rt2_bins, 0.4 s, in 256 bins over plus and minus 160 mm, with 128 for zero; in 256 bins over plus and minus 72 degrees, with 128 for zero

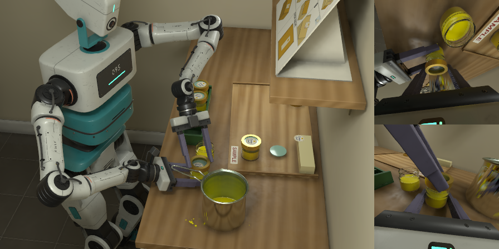R 486 -28 21, 67 66 -34, 70 -71 0, 65. L 484 -27 88, 47 -42 -78, 65 76 -1, 70. Base. Camera 1087 -1220 1290, -38 69 -61, 88 47 -1

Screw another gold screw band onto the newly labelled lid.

0 128 128 128 128 128 128 147 128 127 121 128 128 128 135 128 128 128
